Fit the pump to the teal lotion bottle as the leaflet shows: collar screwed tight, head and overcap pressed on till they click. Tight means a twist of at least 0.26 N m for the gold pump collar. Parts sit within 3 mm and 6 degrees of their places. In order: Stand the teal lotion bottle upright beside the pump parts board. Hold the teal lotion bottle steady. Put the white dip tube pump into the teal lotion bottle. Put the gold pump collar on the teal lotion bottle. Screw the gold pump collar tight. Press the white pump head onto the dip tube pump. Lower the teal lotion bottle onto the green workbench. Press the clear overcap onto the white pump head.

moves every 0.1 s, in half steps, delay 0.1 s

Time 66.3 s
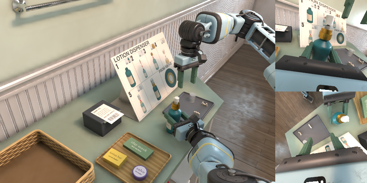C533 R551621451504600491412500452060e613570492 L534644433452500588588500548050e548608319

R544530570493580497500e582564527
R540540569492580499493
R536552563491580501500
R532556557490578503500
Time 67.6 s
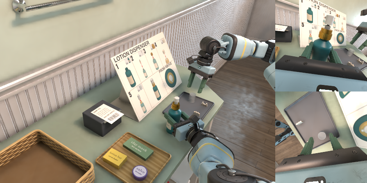C533 R568647481480597484438500578053e655601496 L534644433452500588588500548050e548608319

R497534501
R499542502
R500540500
R500538500
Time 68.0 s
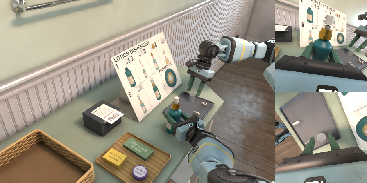C533 R568653481480597484438500578045e655601496 L534644433452500588588500548050e548608319

R499532502
R500518500
hold
R500502500
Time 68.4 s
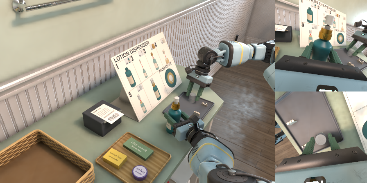C533 R568659481480597484438500578045e655601496 L534644433452500588588500548050e548608319

R499500502500500500460
R499500502500500500460
R500500500500500500464
hold
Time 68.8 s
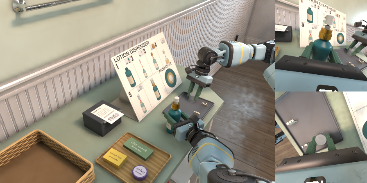C533 R568659482480597484438500578031e655601496 L534644433452500588588500548050e548608319

hold
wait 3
R498474499
R497446497
R490430486
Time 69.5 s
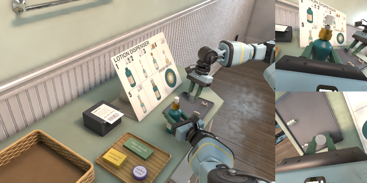C533 R568657481480597484438500578030e656602495 L534644433452500588588500548050e548608319

R483424472
R473424458
R467428445
R463430439
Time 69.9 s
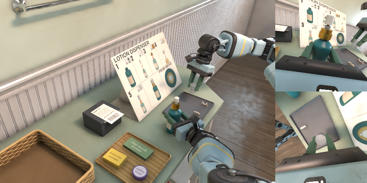C533 R564641476480597484438500578030e650598497 L534644433452500588588500548050e548608319

R461430438
R462434436
R460438431
R457448428500500500500e429438490
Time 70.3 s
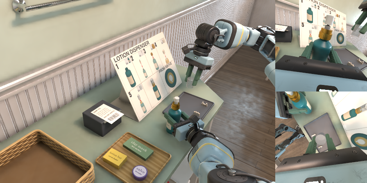C533 R556625462480597484438500578030e637586498 L534644433452500588588500548050e548608319

R452456424e425440484
R451474419
R451486419
R458500431
